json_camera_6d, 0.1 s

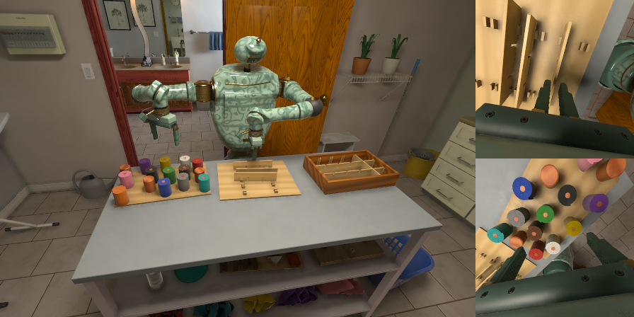R -319 -84 986, -3 84 54, -90 -26 35, 110. L 81 -12 1121, -2 84 54, -13 -53 84, 16. Base. Camera 1492, 2 -85 -53
{"right": {"position": [-0.319, -0.084, 0.986], "rotation": [-0.433, 0.479, -0.764, -0.901, -0.256, 0.350], "gripper": 0.110}, "left": {"position": [0.081, -0.012, 1.121], "rotation": [-0.992, 0.055, -0.116, -0.127, -0.533, 0.836], "gripper": 0.016}, "base": [0.000, 0.000, 0.000]}

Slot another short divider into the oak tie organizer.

{"right": {"position": [-0.319, -0.084, 0.986], "rotation": [-0.433, 0.479, -0.764, -0.901, -0.255, 0.350], "gripper": 0.110}, "left": {"position": [0.081, -0.007, 1.124], "rotation": [-0.992, 0.051, -0.118, -0.126, -0.532, 0.838], "gripper": 0.016}, "base": [0.000, 0.000, 0.000]}
